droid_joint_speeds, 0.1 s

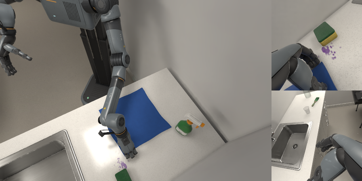R joints 45 62 -26 133 -123 90 -44, 476 -66 1264, 33 69 -65, 61 -68 -41, 96, tips 17 -13 122, 29 106 124, 6 107 125, -18 107 121. L joints 25 25 -3 59 -4 -59 55, 642 488 929, 0 0 -100, -66 -75 0, 52, tips 17 -13 124, 27 -81 125, 6 -81 125, -16 -81 121. Torso joints 836. Camera 781 560 1890, -47 -11 -88, -28 96 3

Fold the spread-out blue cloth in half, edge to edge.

[0.00, 0.00, 0.00, -0.01, 0.00, 0.00, 0.00, 0.00, 0.000, 0.000, 0.000, 0.000, 0.000, 0.000, 0.000, 0.000, 0.000, 0.000, 0.000, 0.000, 0.02, -0.01, -0.02, -0.09, -0.01, 0.07, 0.02, 0.46, 0.000, 0.000, 0.000, 0.000, 0.000, 0.000, 0.000, 0.000, 0.000, 0.000, 0.000, 0.000, 0.000]
